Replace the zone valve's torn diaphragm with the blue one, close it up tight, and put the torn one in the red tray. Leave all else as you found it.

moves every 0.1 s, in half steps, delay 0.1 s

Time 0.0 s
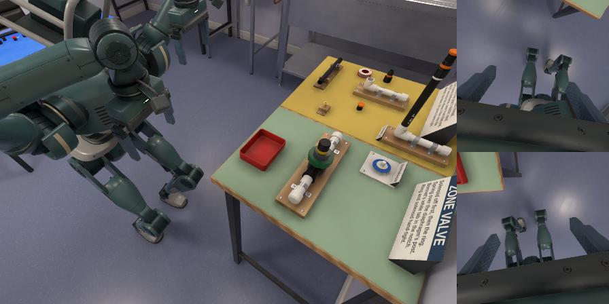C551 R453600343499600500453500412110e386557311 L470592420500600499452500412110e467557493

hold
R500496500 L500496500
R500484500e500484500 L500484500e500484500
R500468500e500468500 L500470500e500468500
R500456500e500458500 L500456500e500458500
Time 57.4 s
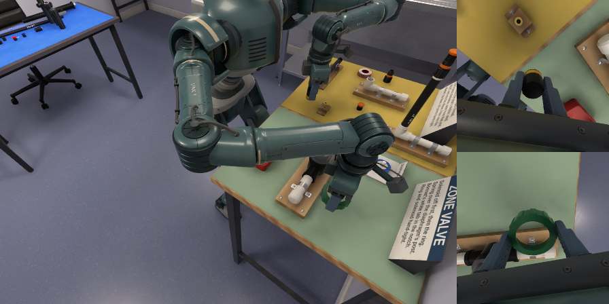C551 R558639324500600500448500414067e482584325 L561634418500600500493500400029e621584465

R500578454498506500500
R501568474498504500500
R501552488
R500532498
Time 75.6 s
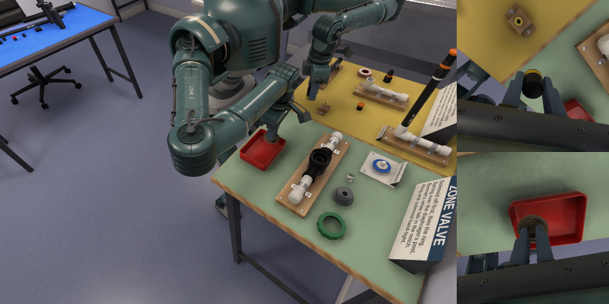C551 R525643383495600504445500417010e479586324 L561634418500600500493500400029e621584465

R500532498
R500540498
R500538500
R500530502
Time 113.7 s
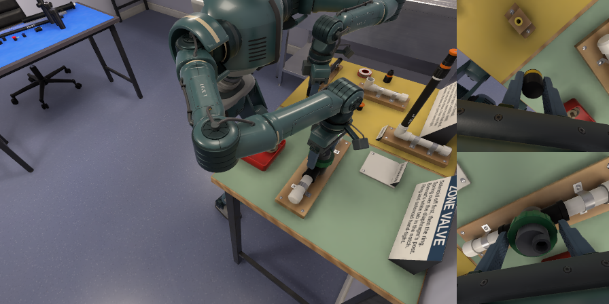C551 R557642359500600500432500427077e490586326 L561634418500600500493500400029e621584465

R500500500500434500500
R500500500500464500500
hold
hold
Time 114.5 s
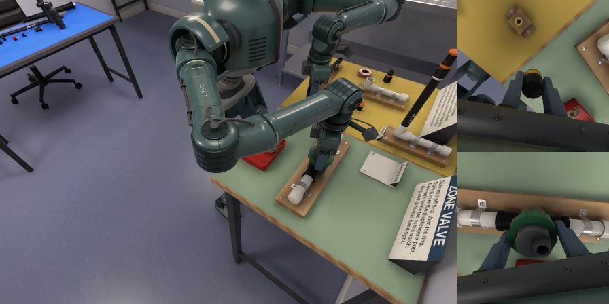C551 R557642360500600500467500406068e490586326 L561634418500600500493500400029e621584465

R500500500500508500490
R500500500500548500490e502490500
R500500500500588500490
R500500498500608500500
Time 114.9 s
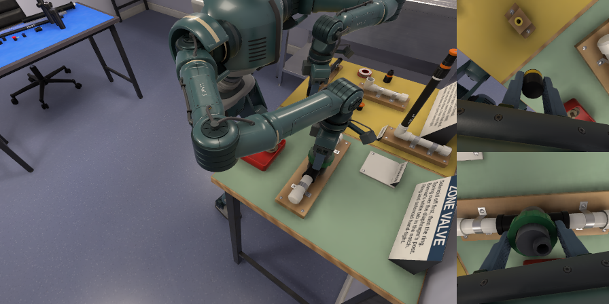C551 R557642360500600500445500416067e490585326 L561634418500600500493500400029e621584465

R500500498500612500500
R500500498500612500500
R500500498500612500500
R500500498500612500500
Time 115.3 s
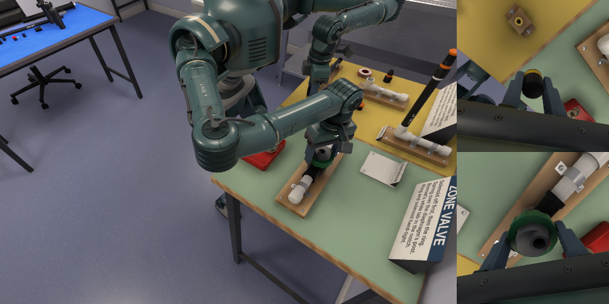C551 R557642360500600500401500483067e490586326 L561634418500600500493500400029e621584465

R500500498500612500500
R500500498500612500500e500500500
R500500498500612500500
R500500498500612500500
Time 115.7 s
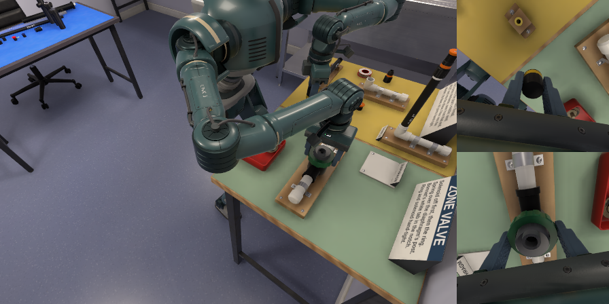C551 R557642360500600500421500562067e490586326 L561634418500600500493500400029e621584465

R498500498500612500500
R498500498500612500500e498500500
R498500500500614500500
R498500500498614500500
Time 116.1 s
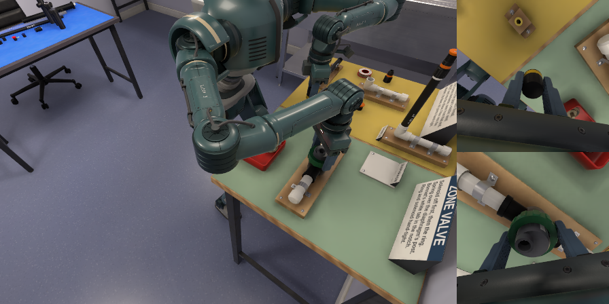C551 R557642360500600500493500600067e490587326 L561634418500600500493500400029e621584465

R498500500500612500500
R498500500500612500500e500498500
R498500500498612500500
R498500500498612500500
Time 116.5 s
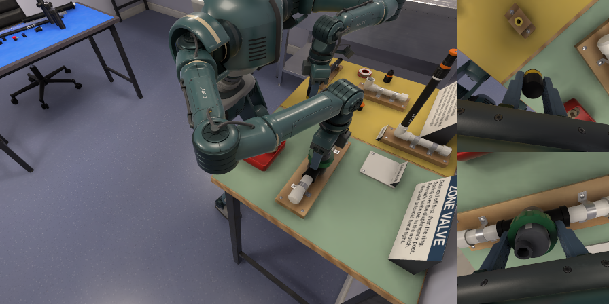C551 R557642359500600500570500571067e490587326 L561634418500600500493500400029e621584465

R498500500500608500500
R500500500500590500500
R500500500500566500510
R500500500500536500500
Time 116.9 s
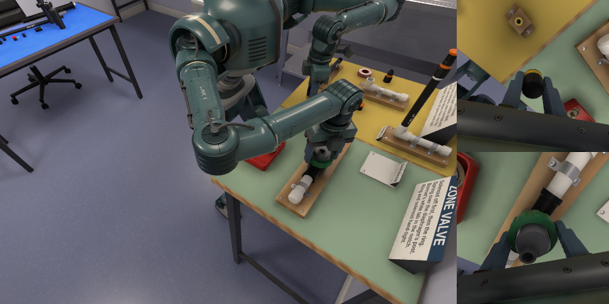C551 R557643359500600500600500508067e490588326 L561634418500600500493500400029e621584465

hold
hold
hold
hold
R500500500500454500500
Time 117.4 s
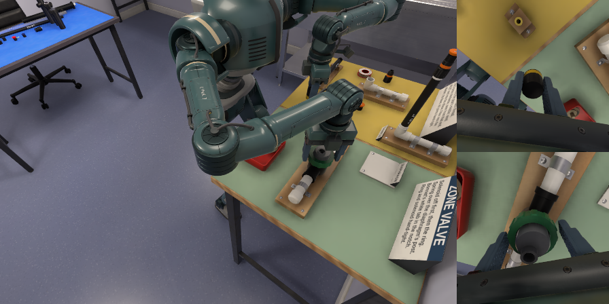C551 R557643359500600500600500497077e490588326 L561634418500600500493500400029e621584465

R500500500500408500500e502490500
R500500500500390500500
R500498500500388500500
R500500500498388500500
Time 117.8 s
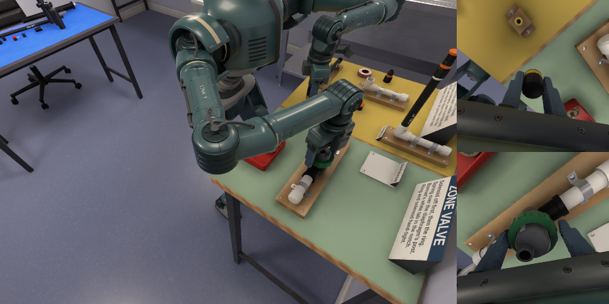C551 R557643359500600500581500558077e490587326 L561634418500600500493500400029e621584465

R500500500500388500500
R500500500500388500500
R500500500500388500500
R500500500500388500500e502490500
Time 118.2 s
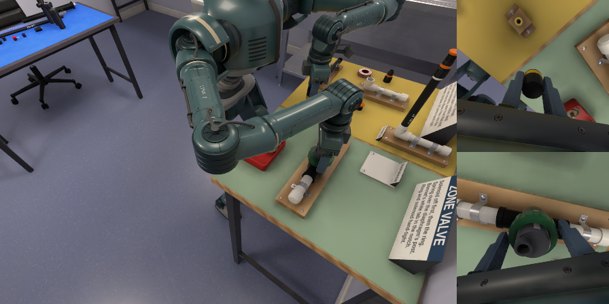C551 R557643359500600500511500599077e490587326 L561634418500600500493500400029e621584465

R500500500500388500500
R500500500500388500500
R500500500500388500500
R500500500500388500500
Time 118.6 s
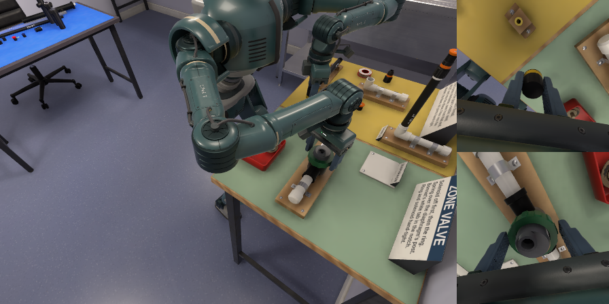C551 R557643359500600500434500575077e490586326 L561634418500600500493500400029e621584465

R500500500500388500500
R500500500500388500500
R500500500500388500500e500492500
R500500500500388500500
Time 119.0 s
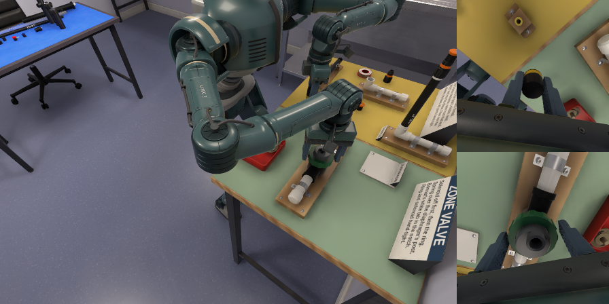C551 R557643359500600500400500501077e490586326 L561634418500600500493500400029e621584465

R500500500500388500500
R500500500500390502500
R500498500498392500500
R500500500500410500500
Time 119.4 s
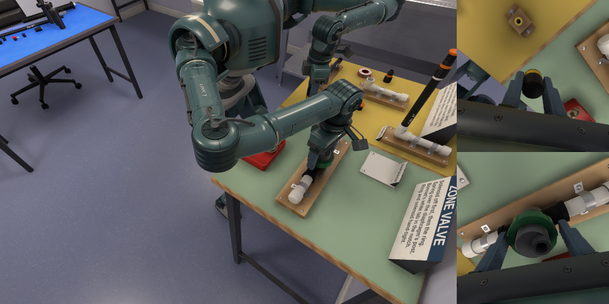C551 R557643359500600500432500427077e490586326 L561634418500600500493500400029e621584465

R500500500500434500500
R500500500500464500500
hold
hold
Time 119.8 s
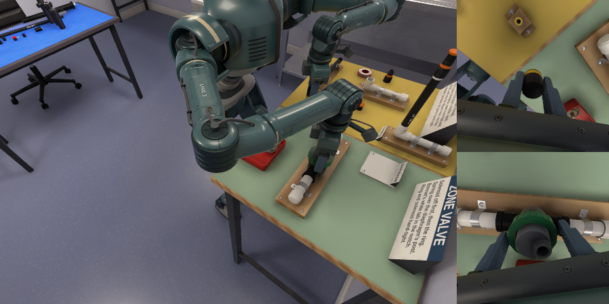C551 R557642359500600500467500406077e490586326 L561634418500600500493500400029e621584465

R500500500500500500481
hold
hold
hold
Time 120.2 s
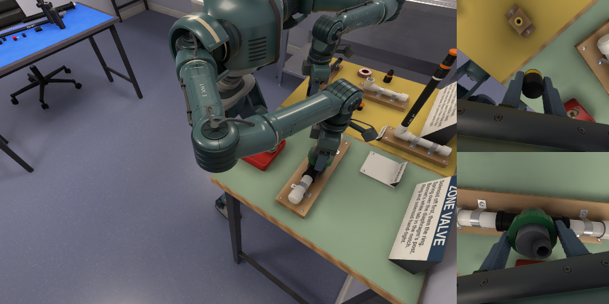C551 R557642360500600500467500406068e490586326 L561634418500600500493500400029e621584465

R500500500500508500500
R500500500500544500500
R500500500500582500500e502494500
R500500500500598500500
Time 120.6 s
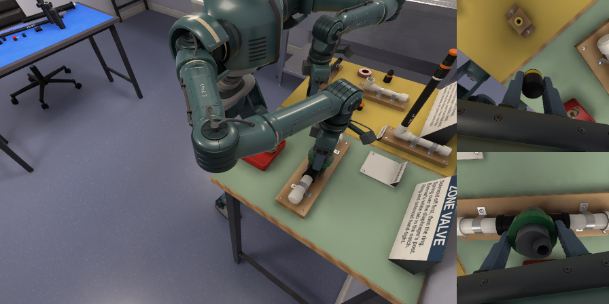C551 R557643360500600500447500415067e490586326 L561634418500600500493500400029e621584465

R500500500500602500500
R500500500500604500500
R500500500500604500500
R500500498500602500500
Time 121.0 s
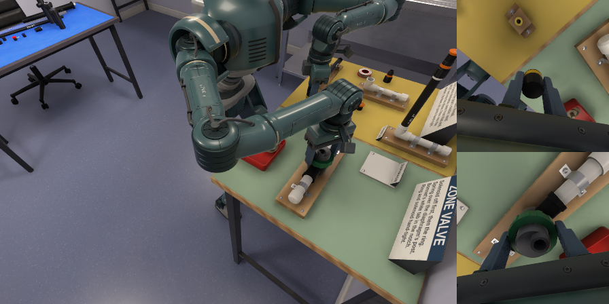C551 R557643360500600500403500475067e490586326 L561634418500600500493500400029e621584465

R500500498500602500500
R500500498500604500500
R500500500500604500500e500498500
R500500500500602500500
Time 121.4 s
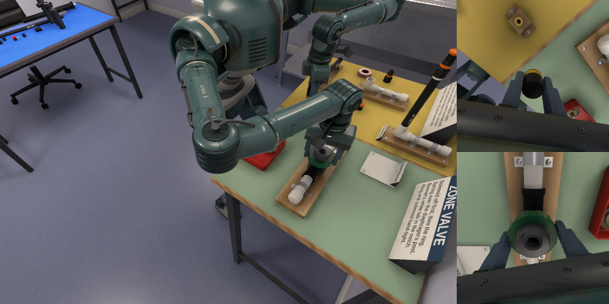C551 R557643360500600500413500549067e490587326 L561634418500600500493500400029e621584465

R500500500500602500500
R500500500500604500500
R500500500500604498500
R500500500500602498500e500496500
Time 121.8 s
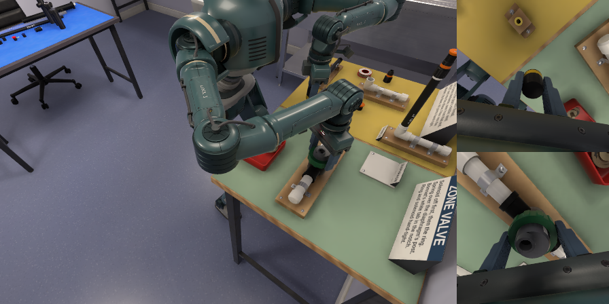C551 R557643360500600500472500596067e490587326 L561634418500600500493500400029e621584465

R500500500500602500500
R500500500500602500500
R500500500500604500500
R500502500500604500500
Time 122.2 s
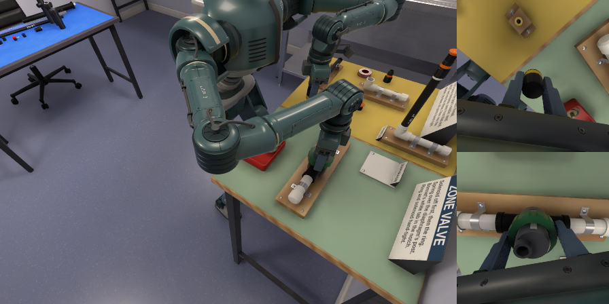C551 R557643359500600500546500589067e490587326 L561634418500600500493500400029e621584465

R500502500500600500500
R500500500498590500500
R500500500498580500500
R500500500498568500500
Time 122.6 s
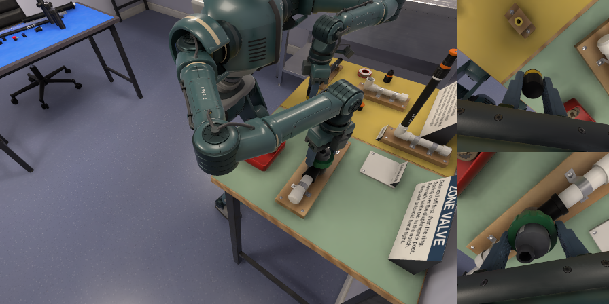C551 R557643359500600500593500538067e490588326 L561634418500600500493500400029e621584465

R500500500500556500500
R500500500500546500500e500494500
R500500500500538500500
R500500500500526500500
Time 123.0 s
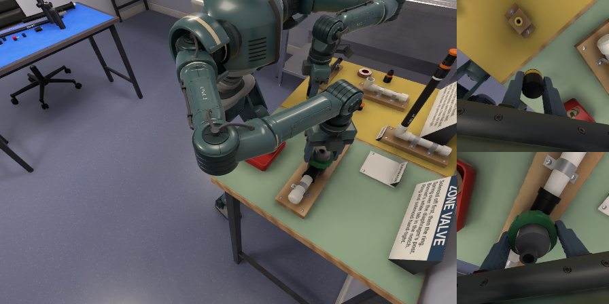C551 R557643360500600500600500503068e490588326 L561634418500600500493500400029e621584465

hold
hold
R500500498500508500518
hold
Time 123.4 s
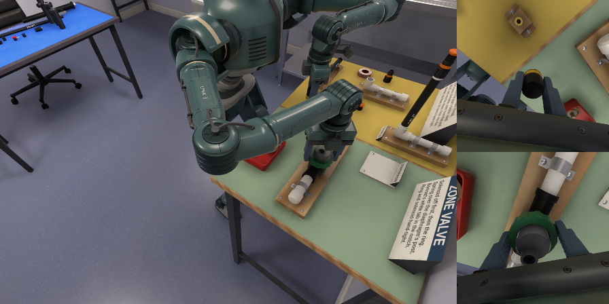C551 R557643360500600500600500497068e490588326 L561634418500600500493500400029e621584465

hold
hold
hold
R500490500
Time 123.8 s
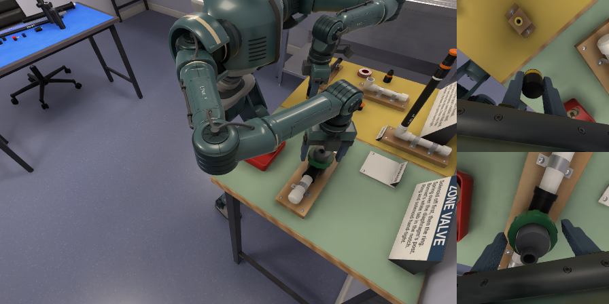C551 R557643359500600500600500494086e490588326 L561634418500600500493500400029e621584465

R498478500
R496458498
R490440492 L500500498
R473434477 L498496490
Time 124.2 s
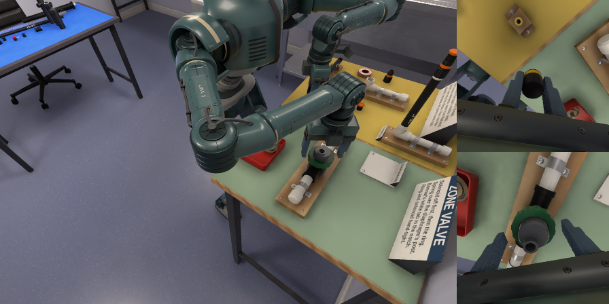C551 R557636359500600500600500494086e490586326 L561634418500600500493500400029e621584465

R456438462 L497492478500498500500
R440448449 L496488456500494498500
R433460441 L495482436500492498500
R429468438 L492476420500492500500
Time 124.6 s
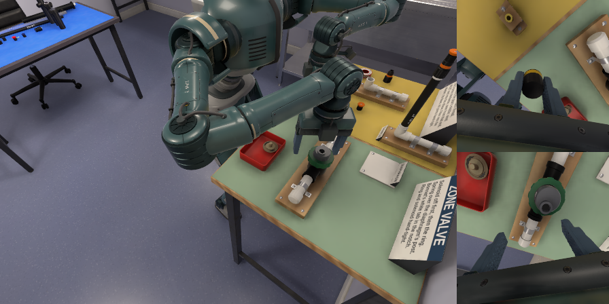C551 R546624350500600500600500494086e479581324 L560632411500600500496500400029e619583461

R427476438 L492474410500490500500
R427480436 L493474406500490500500
R427484434 L491474403498490500500
R427488434 L491474403498490500500
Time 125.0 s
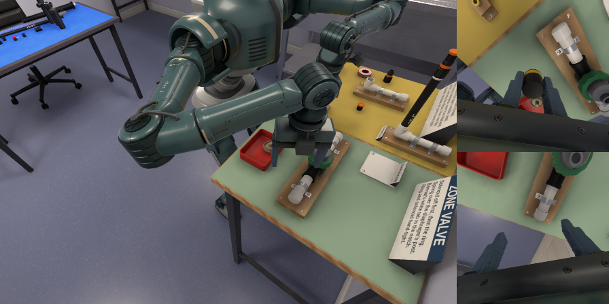C551 R531619336500600500600500494086e460580325 L558626392500600501503501400029e612580447

R427492436 L493472404498490500500
R433494443 L493472404498490500500
R444496451 L491474405498490500500
R460498466 L492476416498490498500
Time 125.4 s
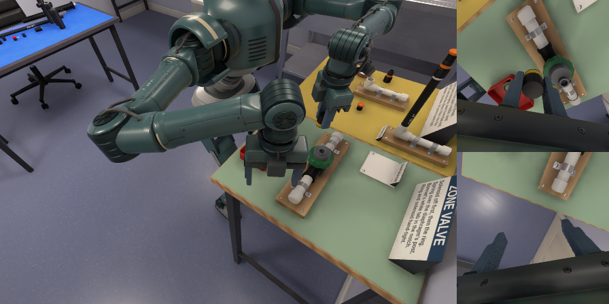C551 R516617323500600500600500494086e445581330 L556620371500600501511501401029e601576434

R475500479 L496478428498492498500
L497486448498494500500
R498500498 L498492468
L501496486
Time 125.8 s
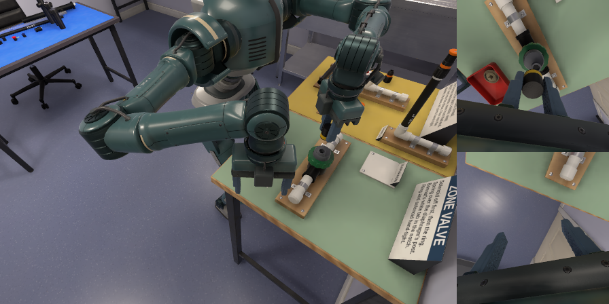C551 R511617319500600500600500494086e440581332 L555617357500600500517500401029e589573425

L500498496
L500498500500500500500
hold
L500502500
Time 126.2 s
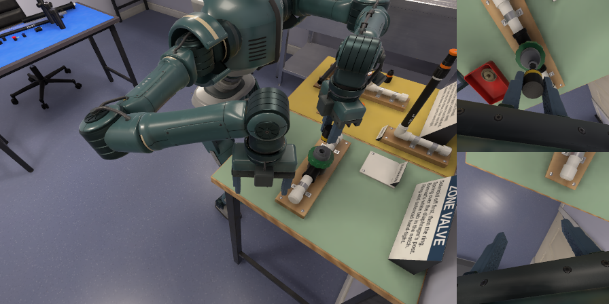C551 R511617319500600500600500494086e440581332 L555616356500600500517500401029e587573424

L500514498500498500500
L498526498
L500532500500496500500e502512498
L500534500e504508502
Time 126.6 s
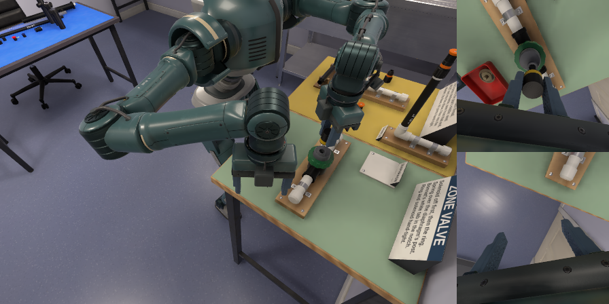C551 R511617319500600500600500494086e440581332 L555620356500600500518500402029e587575424

L500528500e504510502
L500520500
L500512500
L500508500
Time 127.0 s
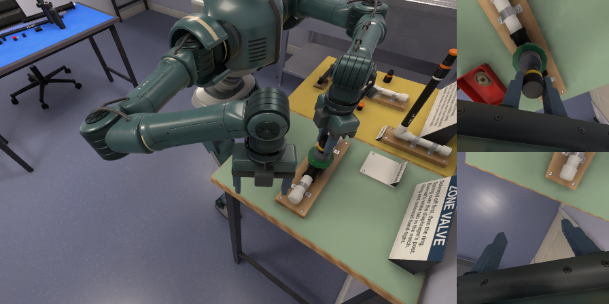C551 R511617319500600500600500494086e440582332 L555626356500600500519500402029e588577424

L500508500
L500508500
L500506500
L500506500
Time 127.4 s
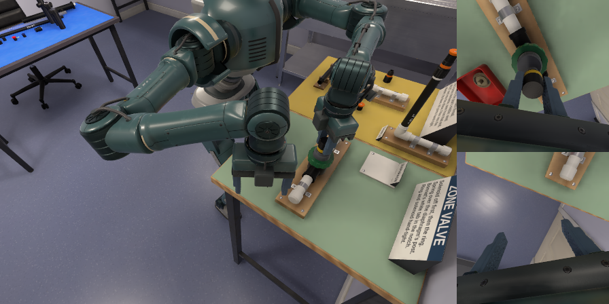C551 R511617319500600500600500494086e440582332 L555627356500600500519500402029e588578424

L500506500
L500508500
hold
hold
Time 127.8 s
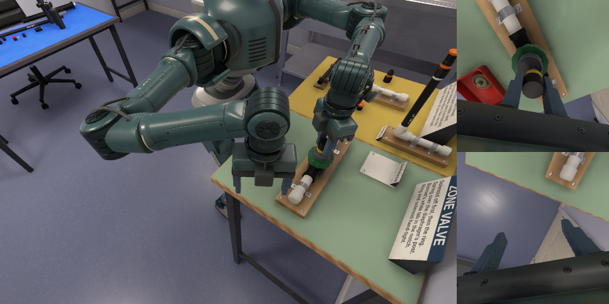C551 R511617319500600500600500494086e440582332 L555628356500600500519500402029e588579424

L500502498500546500500
L500502498500592500500
L500502498500610500500
L500502498502614500500e498498500
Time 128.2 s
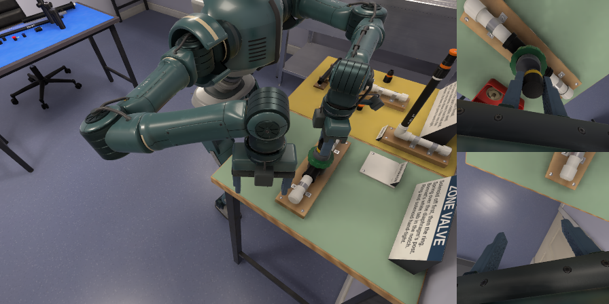C551 R511617319500600500600500494086e440582332 L555628356500600500476500403029e588579424

L500502498502614500500
L500502498502614500500
L500502498502614500500
L500502498502614500500e498496500
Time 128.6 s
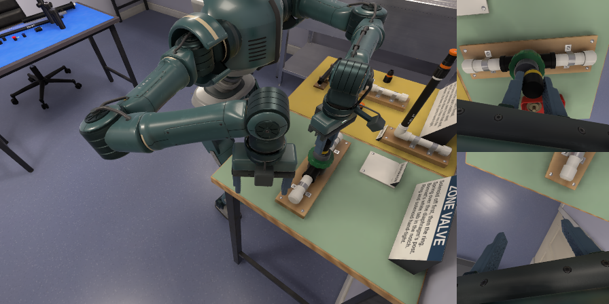C551 R511617319500600500600500494086e440581332 L555628356500600499412500453029e588579424

L500502498502612500500
L500502498502612500500
L500502498502614500500
L500502498502614500500e496500498
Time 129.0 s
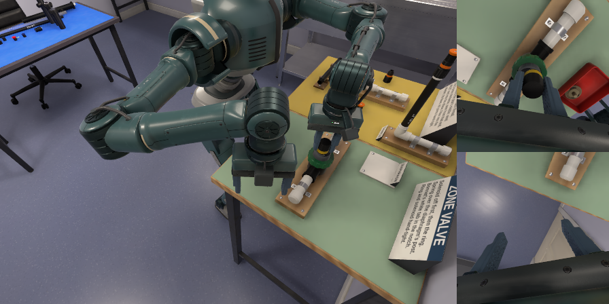C551 R511617319500600500600500494086e440581332 L555628356500600499406500533029e588580424

L500502498502614500500
L500502498502614500500
L500502498502612500500e496498498
L500502498502612500500
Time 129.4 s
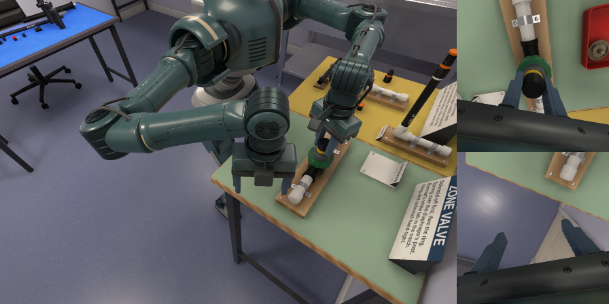C551 R511617319500600500600500494086e440582332 L555628356499600499462501592029e588580424

L500502498502614500500
L500502498502614498500
L500502498502614498500e496494500
Re498492504 L500502498502610500500
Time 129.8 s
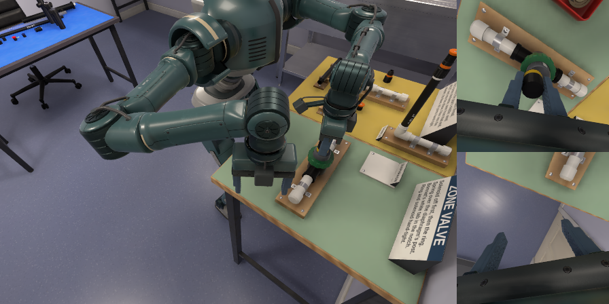C551 R511617319500600500600500494086e440581332 L555628356499600499543501590029e588580424

L500502498502590500500
L500502498500566498510
L500502498500538498509
L500502500502514500500
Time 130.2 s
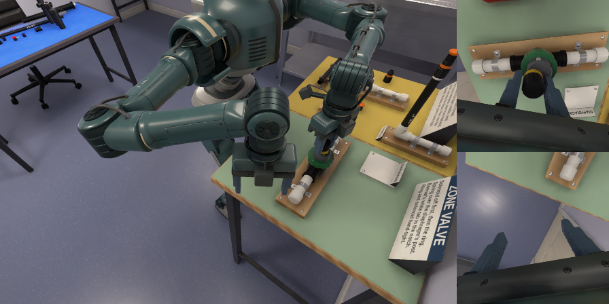C551 R511617319500600500600500494086e440580332 L555629356500600499586500551038e588579424

hold
L500500500500492500500
L500500500500454500500
L500500500500412500500
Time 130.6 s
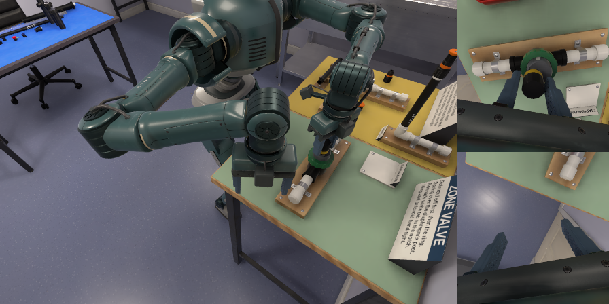C551 R511617319500600500600500494086e440580332 L555629356500600500584500554038e588580424

L500500500500392500500
L500500500500388498500e500494502
L500500500500388498500
L500498500500388500500
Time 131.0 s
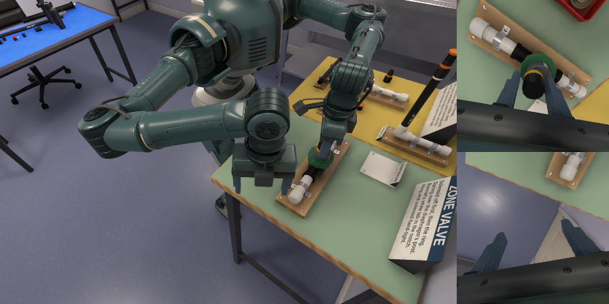C551 R511617319500600500600500494086e440580332 L555629356500600500520500598038e588580424

L500500500500388500500
L500500500500388500500e500494500
L500500500500390498500
L500500500500388498500
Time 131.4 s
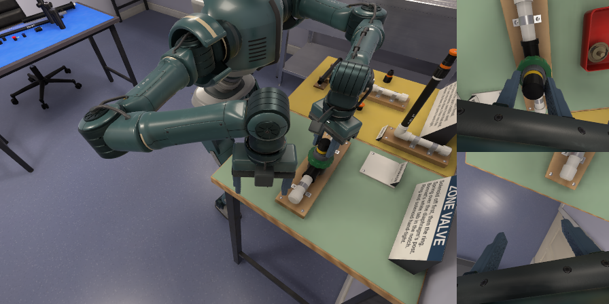C551 R511617319500600500600500494086e440580332 L555629356500600500441500581038e588580424

L500500500498388500500
L500500500498388500500
L500500500500388500500e498496498
L500500500500388500500
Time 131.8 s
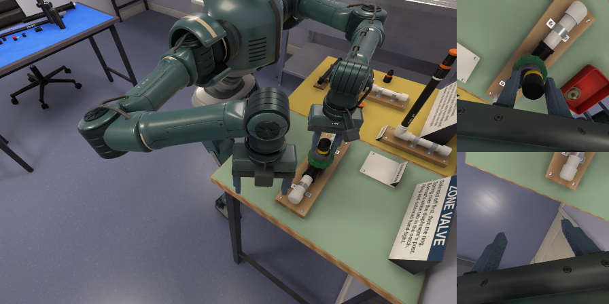C551 R511617319500600500600500494086e440580332 L555629356500600500401500510038e588580424

L500500500500388500500
L500500500500388500500
L500500500500390500500e500494500
L500500500500390498500
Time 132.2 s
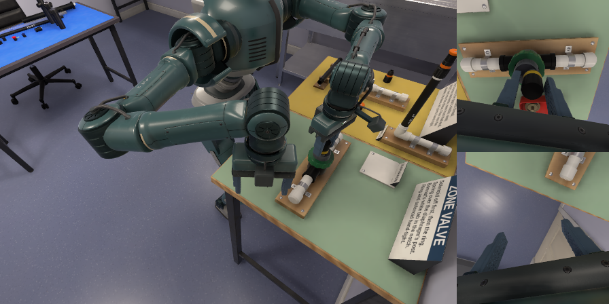C551 R511617319500600500600500494086e440580332 L555629356500600500426500433038e588580424

L500500500500388498500
L500500500500390500500
L500500500498410500500e504496504
L500500500498434500500
